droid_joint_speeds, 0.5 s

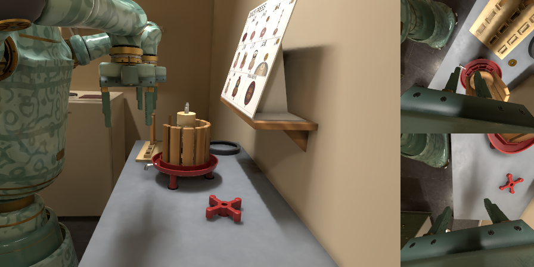R joints 124 54 -98 131 -117 116 -70, 394 -227 230, 4 -12 -99, 95 30 0, 76. L joints 122 24 -99 116 136 -98 50, 410 55 220, 1 -1 -100, 93 36 0, 32. Torso joints 244. Base. Camera 485 -851 362, 10 96 -24, 99 -10 4

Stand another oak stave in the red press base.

[0.00, 0.00, 0.00, 0.00, 0.00, 0.00, 0.00, 0.31, -0.16, 0.73, 0.00, 0.38, -0.15, -0.16, -0.64, 0.68, 0.000, 0.000, 0.000, 0.000]
